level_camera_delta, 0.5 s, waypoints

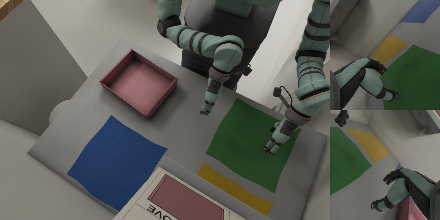R 138 691 290, 0 100 0, -46 0 -89, 60, tips 13 3 105, 18 76 105, 4 75 105. L 327 692 161, 0 100 0, 47 0 88, 59, tips 13 -3 104, 18 -75 105, 3 -75 105. Base. Camera 1598, -3 93 36, 100 3 0

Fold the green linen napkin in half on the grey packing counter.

R500500501500500500501t500500500i500500500m500500500 L500500501500500500501t500500500i500500500m500500500 B502512504
